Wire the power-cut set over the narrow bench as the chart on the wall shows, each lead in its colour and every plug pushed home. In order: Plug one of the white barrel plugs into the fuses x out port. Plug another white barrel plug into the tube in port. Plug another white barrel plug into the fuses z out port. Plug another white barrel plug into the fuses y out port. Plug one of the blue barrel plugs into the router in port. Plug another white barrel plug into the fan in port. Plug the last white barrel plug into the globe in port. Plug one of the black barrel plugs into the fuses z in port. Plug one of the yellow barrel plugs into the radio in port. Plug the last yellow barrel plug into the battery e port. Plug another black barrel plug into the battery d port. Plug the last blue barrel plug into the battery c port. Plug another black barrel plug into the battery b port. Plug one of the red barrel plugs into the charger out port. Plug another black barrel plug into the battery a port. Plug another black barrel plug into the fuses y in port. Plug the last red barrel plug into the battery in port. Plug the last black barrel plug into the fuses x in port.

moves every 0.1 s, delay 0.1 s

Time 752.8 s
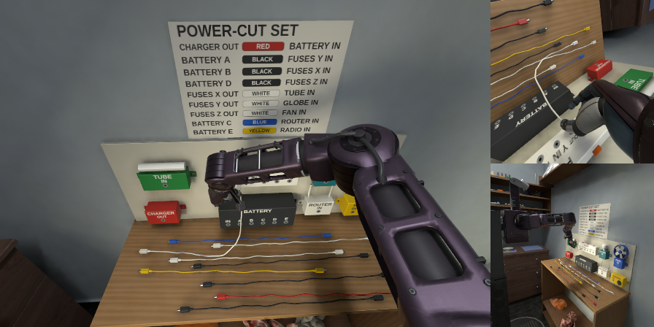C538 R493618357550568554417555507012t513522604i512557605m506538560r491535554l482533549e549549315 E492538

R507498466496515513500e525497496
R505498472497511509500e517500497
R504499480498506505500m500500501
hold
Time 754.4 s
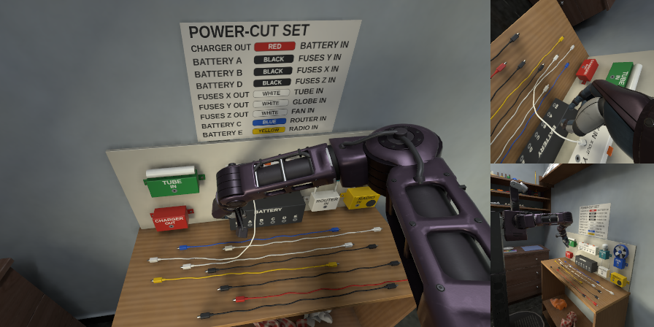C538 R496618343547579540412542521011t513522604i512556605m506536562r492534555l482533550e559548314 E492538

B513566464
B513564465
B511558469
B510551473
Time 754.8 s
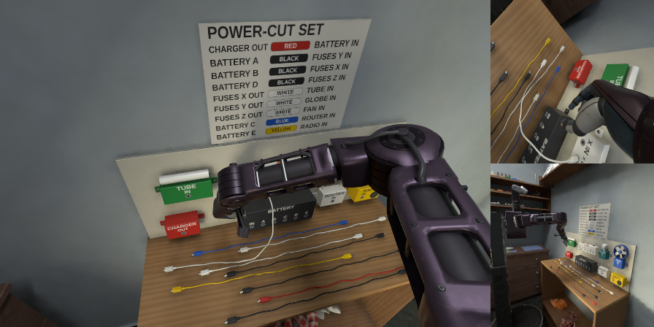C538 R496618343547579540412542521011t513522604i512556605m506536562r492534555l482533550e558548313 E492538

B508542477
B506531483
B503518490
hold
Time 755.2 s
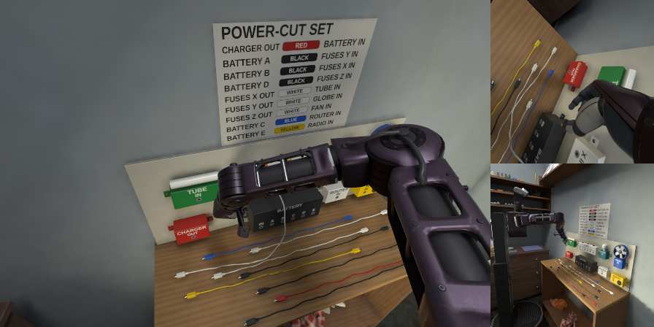C538 R497618343547579540412542521011t513522604i512556605m506536562r492534555l482533550e559548313 E492538

hold
hold
hold
hold
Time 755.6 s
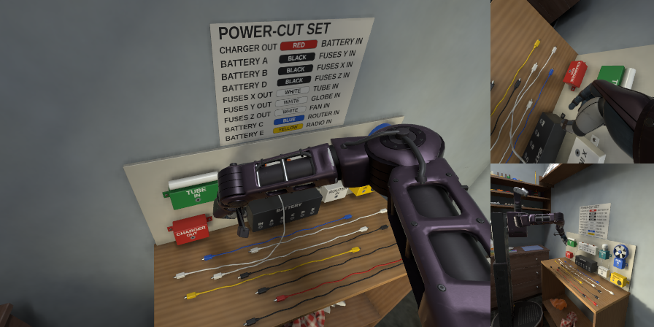C538 R496618343547579540412542521011t513522604i512556605m506536562r492534555l482533550e557548313 E492538

R494489491500502501500
R492480483498504504500
R494485475496509509500
R494500472494515514500
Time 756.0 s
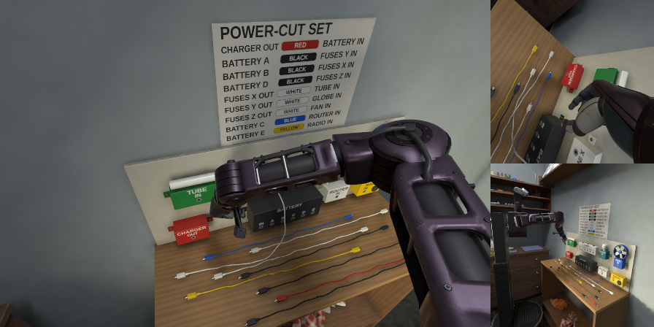C538 R494613338544582535411537525011t513522604i512556605m506536562r492534555l482533550e559546313 E492538

R484516481492519517500
R472526492491521519500
R466530501491521519500
R466529503491521519500
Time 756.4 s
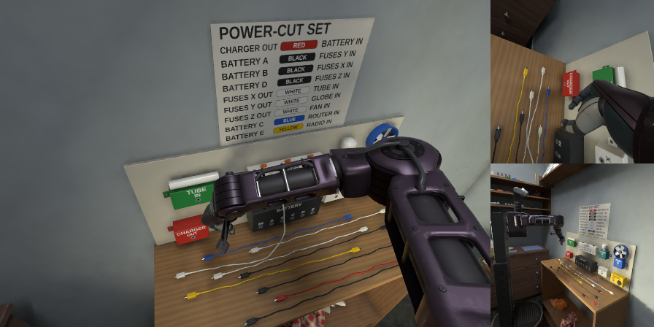C538 R483623332527596511415518549011t513522604i512556605m506536562r492534555l482533550e557557314 E492538

R468527503491521520500e490533500
R470527502492521520500e491534498
R471527502492521520500e490536496
R471529502492521520500
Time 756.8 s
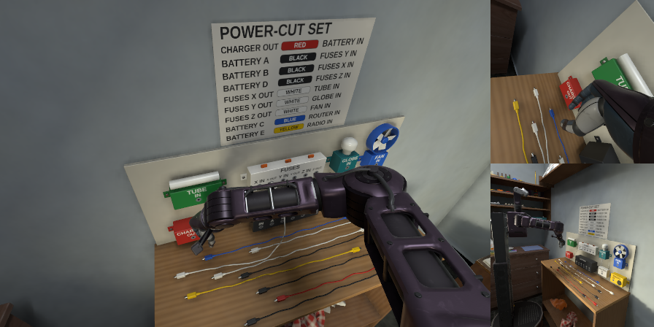C538 R471634333501600493430506571011t513522604i512556605m506536562r492534555l482533550e553571313 E492538

R471531503492521520500
R473535502492521520500
R475540501492521520500
R478546501493521520500
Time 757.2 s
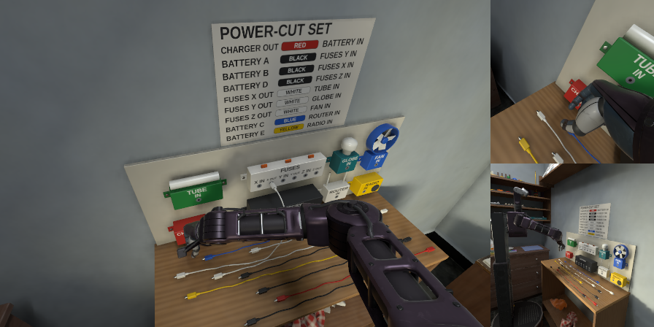C538 R461646333475596485449500586011t513522604i512556605m506536562r492534555l482533550e548589308 E492538

R484548500494519517500
R491547499495515514500e489541474
R496540499497509509500
R498531499499505505500
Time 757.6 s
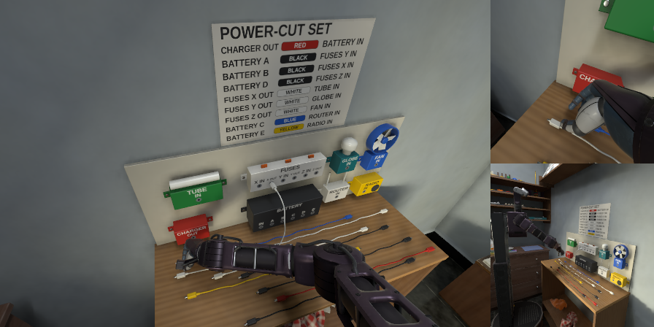C538 R455664334454588484468501595011t513522604i512556605m506536562r492534555l482533550e544605298 E492538

R499518500
hold
hold
R500499499
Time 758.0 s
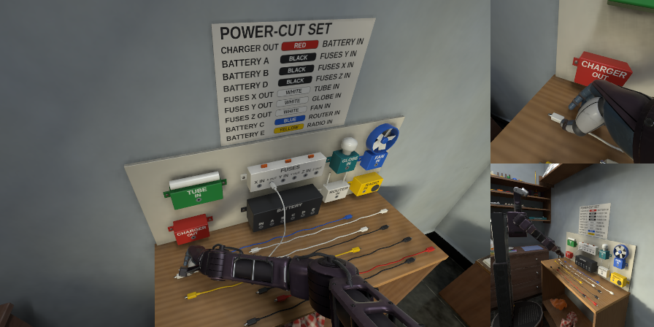C538 R455669334453587485470500595011t513522604i512556605m506536562r492534555l482533550e543608296 E492538

hold
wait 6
R499500500
hold
hold
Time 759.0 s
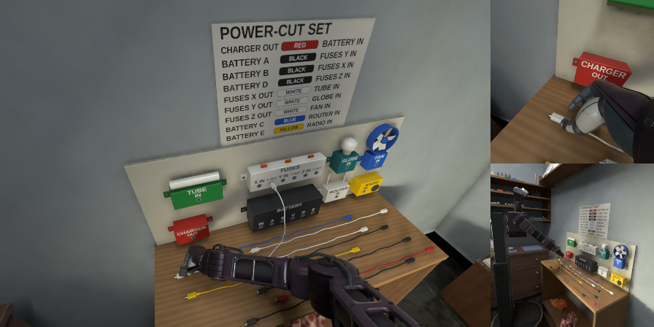C538 R455669334453587485470500595011t513522604i512556605m506536562r492534555l482533550e543608296 E492538

hold
R495509498
R491518497
R490519497
R492513498500500500500t500504500i501495500
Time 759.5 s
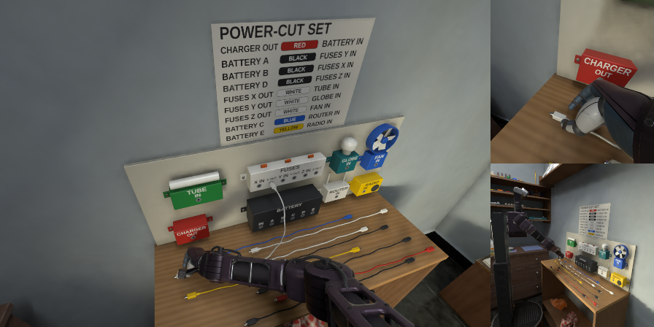C538 R453674333453587485470500595011t513522604i512556605m506536562r492534555l482533550e538610294 E492538

R495507498
R497505498i501495500
R498502499t500503500i500495500
Rt500503500i500495500
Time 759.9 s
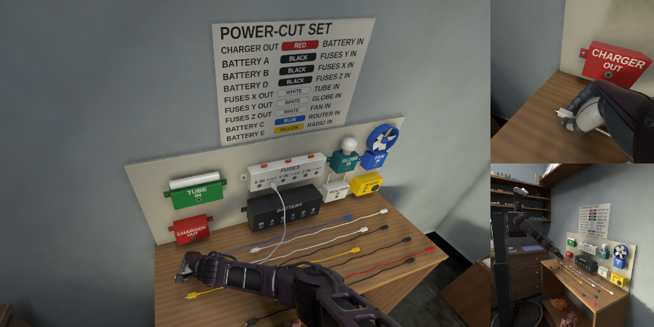C538 R451676333452587485470500595005t513526604i514551605m506536562r492534555l482533550e536611293 E492538

Ri500495500
Rt499500500i500498499
Rt500505499i501494498m500500499
R500494499499501501500t501509497i502490496m500500497r500500498l501500498
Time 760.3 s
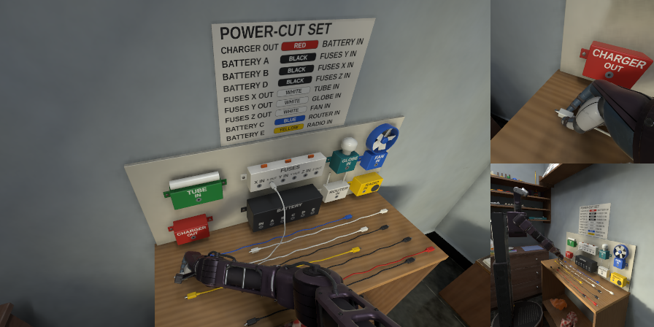C538 R451676333452587485470500595003t513526604i513549606m506536562r492534555l482533550e536611293 E492538

R500480499497503502500t501512496i502488495
R500468500493508504500t501509497i502491497m500500497r500500498e515490510
R501462500488513507500t500506498i501494498m500500497r500500498l501500498
R502463500484516509500t500508498i501493498r500500498
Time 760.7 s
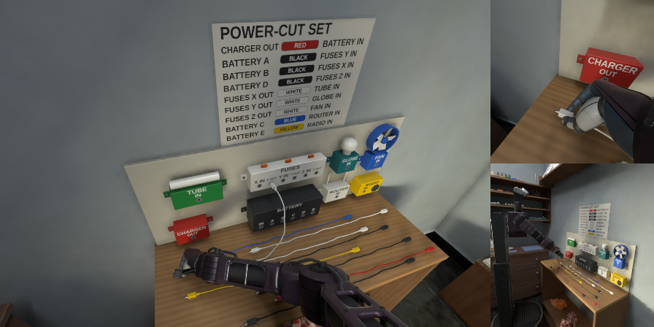C538 R452668333448584483477506597002t513527604i514547605m506537559r492534553l482533548e541608295 E492538

R503467500483518510500t501509498i501491497m500500497r500500498l500500498
R504471500483518510500t501510497i501490496r500500498l500500498
R505473500483518510500t502511497i502489496m500500497r500500498
R507475500483518510500i502488496r500500498l500500498
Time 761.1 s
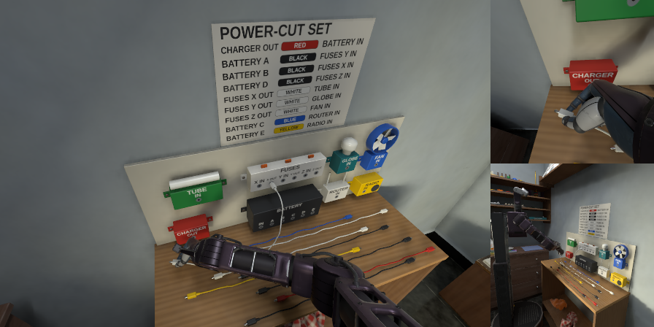C538 R453654333433571479499527596002t512528604i513547605m506537555r492534550l482533545e546608295 E492538

R508476500483518510500m500501498r500501498l500501498e511499500
R509477500483517510500t501508498i501492497e511499500
R510478501483517509500t501505499i501495499m500501500
R511479500483518509500i501495498m500500501l500501501
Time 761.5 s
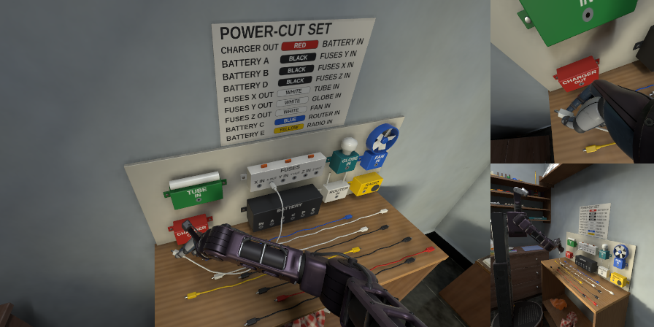C538 R457643334418555483519554582003t513527604i513548606m506538553r492535548l482534543e550608295 E492538

R512480500483518510500m500500502r500500501l500500501
R513481500483518510500
R515482501483518510500l500500501
R517482501483518510500
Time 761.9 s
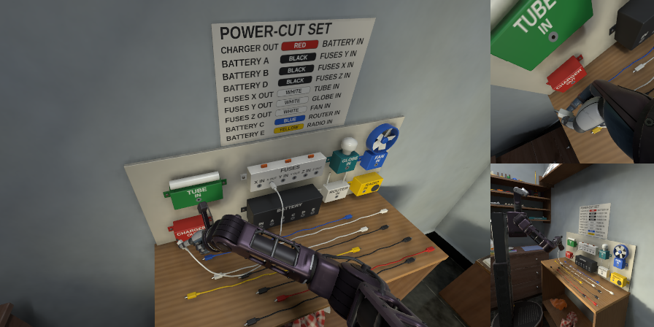C538 R462635335409541494529574561003t513527605i514548605m506538555r492535549l482534544e555610293 E492538

R518482502483518510500
R519481504484518509500e513499497
R519481508484517510500m500499501
R516483515483517510500
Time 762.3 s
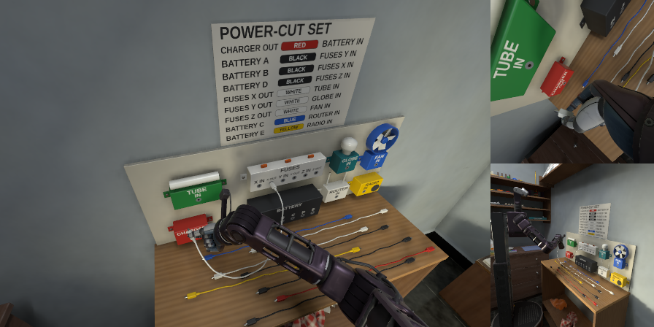C538 R470627338405528509530589534003t513527605i514548605m506537555r492535549l482534545e560610291 E492538

R510488524483517510500
R502493530487514507500t501506498
R495500528492509504500t501507498i501493498
R494502520t501509497i501492497m500501499l500500499
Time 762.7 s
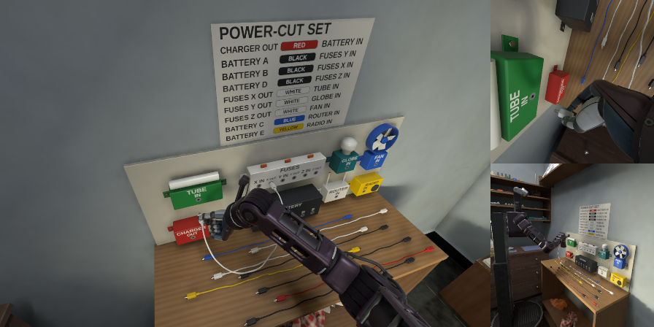C538 R472624349405522522524596511002t513527604i514548605m506537556r492535549l482534545e556608293 E492538

R496502509t501509497i501490497m500501498r500501499
Rt501508497i501492497r500501498
Rt501505499i501495499r500500499
R499499499m500500501
